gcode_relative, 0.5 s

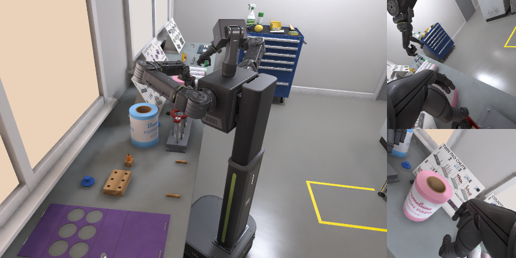R 502 -480 1047, 0 0 -100, 77 64 0, 20, tips 14 16 91, 14 61 91, 5 36 62, -9 33 56, -18 33 50. L 391 -179 1000, 0 0 -100, -17 99 0, 43, tips 21 -12 104, 20 -68 105, 5 -68 105, -9 -34 55, -18 -33 50. Base. Camera -514 1070 1735, 48 -69 -55, -80 -59 5

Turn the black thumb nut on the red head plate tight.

T1 G91 G1 X0.1 Y0.0 Z-0.1 A0.0 B0.0 C0.0 S20.4
T2 G91 G1 X0.4 Y22.8 Z-0.8 A0.0 B0.0 C0.0 S47.9
T2 M100 (thumb) -4.9 2.0 -0.1
